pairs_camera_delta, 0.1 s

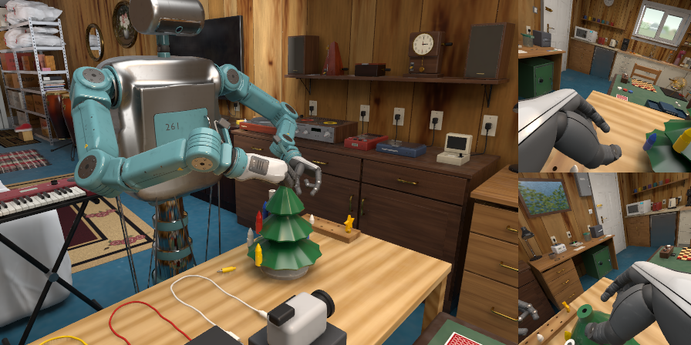R 49 21 888, 30 36 88, 93 9 -35, 25, tips 15 19 124, 15 75 126, 6 44 74. L 141 57 1141, -19 78 -59, -97 -6 23, 13, tips 15 -27 124, 15 -67 125, 6 -43 73. Base. Camera 1345, -2 -96 -29

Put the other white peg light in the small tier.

R: position x=-28 y=+14 z=-9 rotation rx=+0.5 ry=+7.0 rz=+1.8 grip=-1 thumb thumb_x=+0 thumb_y=+0 thumb_z=+0 index index_x=+0 index_y=-1 index_z=+0 middle middle_x=+0 middle_y=+0 middle_z=+0 | L: position x=+6 y=+18 z=+33 rotation rx=-0.1 ry=-8.6 rz=-2.6 grip=-1 thumb thumb_x=+0 thumb_y=+0 thumb_z=+0 index index_x=+0 index_y=+0 index_z=+0
